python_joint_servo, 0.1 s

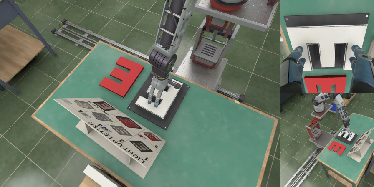R joints 9 54 106 0 21 -9, 650 -85 76, 0 0 -100, 100 -1 0, 126, tips 18 -73 147, 18 74 147, -18 74 147, -18 -73 147. Torso joints 615. Base. Camera 995 70 801, -35 -29 -89, -52 85 -7
arm.servo_j([0.160, 0.936, 1.846, -0.004, 0.362, -0.150])
arm.gripper.move(0.126)
arm.move_thumb(0.018, -0.073, 0.147)
arm.move_index(0.018, 0.074, 0.147)
arm.move_middle(-0.018, 0.074, 0.147)
arm.move_ring(-0.018, -0.073, 0.147)
torso.move(0.615)
base.move(0.000, 0.000, 0.000)

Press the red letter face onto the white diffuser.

arm.move_thumb(0.018, -0.074, 0.146)
arm.move_ring(-0.018, -0.074, 0.146)
